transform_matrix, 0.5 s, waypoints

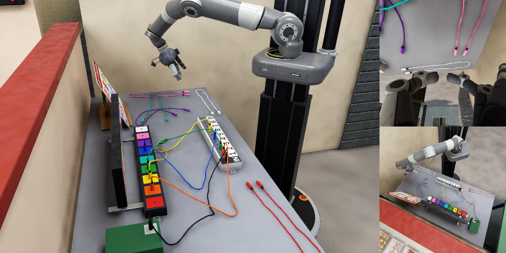R -7 -572 935, -27 37 -89, -83 -56 2, 16, tips 0 -21 158, 30 125 157, 0 18 160, -30 115 165. Base. Camera 1370 367 1535, -74 -47 -48, -53 85 -1
matrix: 0.484 -0.831 -0.274 -0.007 -0.743 -0.556 0.372 -0.572 -0.461 0.024 -0.887 0.935; gripper: 0.016; thumb: 0.000 -0.021 0.158; index: 0.030 0.125 0.157; middle: 0.000 0.018 0.160; ring: -0.030 0.115 0.165
base: 0.000 0.000 0.000

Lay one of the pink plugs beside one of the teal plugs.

matrix: 0.475 -0.806 -0.353 -0.059 -0.726 -0.586 0.361 -0.596 -0.498 0.085 -0.863 0.861; thumb: 0.000 -0.020 0.157; index: 0.030 0.125 0.156; middle: 0.000 0.019 0.160; ring: -0.030 0.123 0.159
